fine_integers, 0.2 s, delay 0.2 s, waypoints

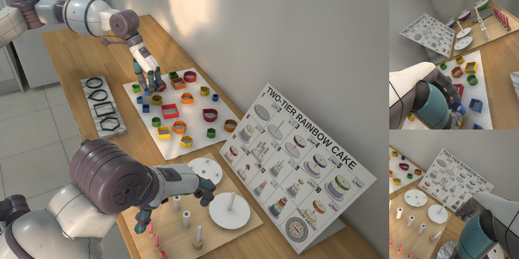R 518 -584 1127, 0 0 -100, 100 0 0, 119, tips 21 -14 152, 30 130 154, 6 130 155. L 762 21 953, 2 -4 -100, -31 95 -4, 17, tips 21 -39 152, 34 -79 155, 9 -73 152. Base. Camera 339 -887 1711, 42 58 -70, 84 -54 6
51799,-58394,112714,22211,22215,37,11900,2132,-1365,15189,2992,12959,15360,576,13025,15451,76180,2129,95313,-4957,30854,-672,1677,2067,-3880,15230,3408,-7882,15461,865,-7311,15223,0,0,0

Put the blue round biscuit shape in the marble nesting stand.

51794,-58384,112722,22203,22207,13,11900,2125,-1353,15192,2996,12954,15362,572,13023,15453,69603,12629,95216,-4912,30926,-599,261,2217,-4576,15026,3280,-7211,15258,867,-7364,15223,21,0,0
